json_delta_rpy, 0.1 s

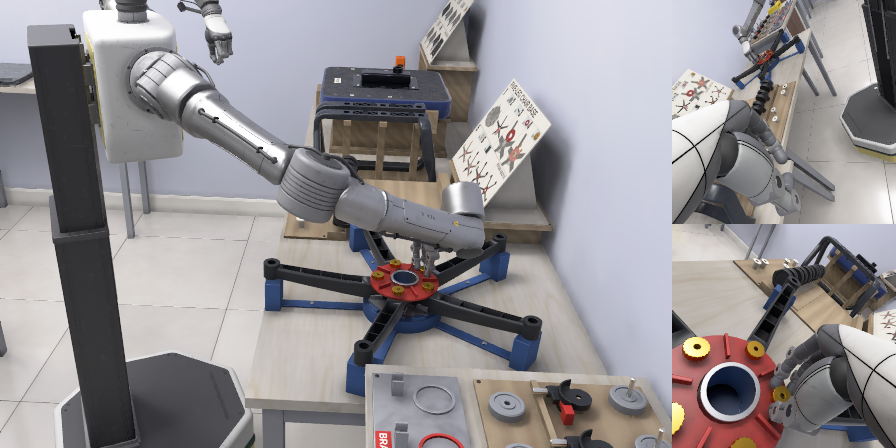R 572 -444 873, -1 0 -100, 17 99 0, 15, tips 16 34 134, 28 63 135, 4 67 135, -11 47 60. L 365 579 1093, 0 0 -100, -17 99 0, 4, tips 17 -36 122, 19 -66 124, 7 -47 80, -11 -43 71. Base. Camera -117 -1516 1620, 36 81 -46, 92 -38 4

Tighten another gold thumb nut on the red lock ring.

{"right": {"position": {"x": 0.3, "y": -0.3, "z": 2.5}, "rotation": {"roll": -0.1, "pitch": -0.4, "yaw": 0.5}}}
